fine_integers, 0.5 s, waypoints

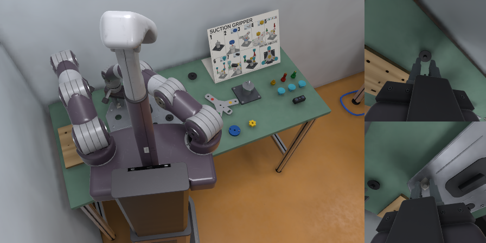R 471 161 76, 0 0 -100, -29 -96 0, 23. L 527 344 63, 0 0 -100, 71 -71 0, 24. Base. Camera -483 -50 1365, 53 -6 -85, -12 -99 0
47134,16079,7588,-31075,4607,-24,2331,52671,34419,6332,-29000,-12053,-32,2387,0,0,0

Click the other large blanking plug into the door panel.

43736,10838,10700,-31081,4615,-45,2332,52701,34379,6344,-29119,-11801,23,2387,2,16,-3
